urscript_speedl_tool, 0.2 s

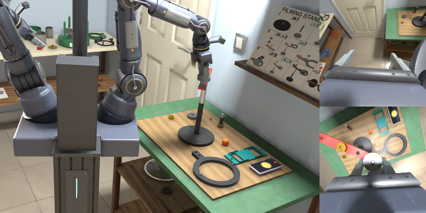R 246 561 1479, 23 97 6, 23 0 -97, 54. L -503 523 1652, 54 64 55, 57 20 -80, 110. Base. Camera 1717, 4 44 90, 99 -10 0

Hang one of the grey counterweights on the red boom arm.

speedl(in_tool([-0.013, -0.002, 0.059, 0.00, 0.00, 0.00]), a=5) # right
rq_move(154) # right
speedl(in_tool([0.000, 0.000, 0.000, 0.00, 0.00, 0.00]), a=5) # left
rq_move(0) # left
set_base([0.000, 0.000, 0.00])
